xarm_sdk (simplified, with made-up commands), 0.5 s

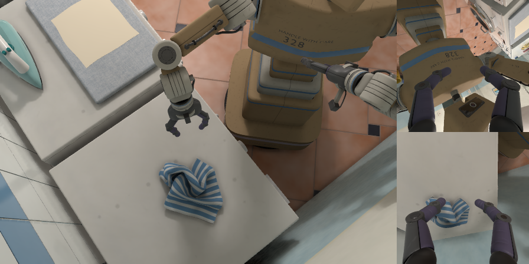R 475 -357 958, 20 15 -97, -41 91 5, 58, tips 0 -43 146, 0 32 147. L 285 -30 1096, -58 -39 -71, 9 -90 42, 57, tips 0 43 146, 0 -31 147. Camera 770 -275 1993, -27 -5 -96, -14 99 -2
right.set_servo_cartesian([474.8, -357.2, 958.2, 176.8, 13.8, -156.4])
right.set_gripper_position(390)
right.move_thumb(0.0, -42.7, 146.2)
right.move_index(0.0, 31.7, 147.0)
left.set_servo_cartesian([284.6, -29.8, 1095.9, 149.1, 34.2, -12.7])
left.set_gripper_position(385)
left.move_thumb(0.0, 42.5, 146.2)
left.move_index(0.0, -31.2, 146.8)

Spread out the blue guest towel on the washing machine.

right.set_servo_cartesian([511.0, -340.3, 973.5, 177.7, 22.2, -142.8])
right.set_gripper_position(232)
right.move_thumb(0.0, -25.9, 145.3)
right.move_index(0.0, 19.9, 144.9)
left.set_servo_cartesian([304.1, -67.0, 1088.5, 125.6, 32.3, -18.6])
left.set_gripper_position(228)
left.move_thumb(0.0, 27.2, 144.3)
left.move_index(0.0, -15.2, 143.8)
